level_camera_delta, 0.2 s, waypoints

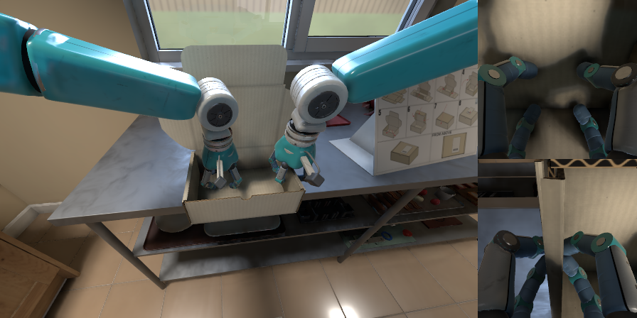R 117 289 288, -1 99 14, -78 -10 62, 13, tips 0 -15 119, 12 0 117, 0 12 118, -14 0 119. L -45 309 302, -2 99 16, -62 11 -77, 56, tips 0 34 122, 34 0 121, 0 -35 123, -35 0 123. Base. Head -7 39. Camera 327, 0 63 78, 100 0 0

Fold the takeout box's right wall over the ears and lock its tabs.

R499499500500500500487t500502499i496500499m500494498r510500495 L499510499501500500501t500501502i502500501m500500500r500500500 B500500500
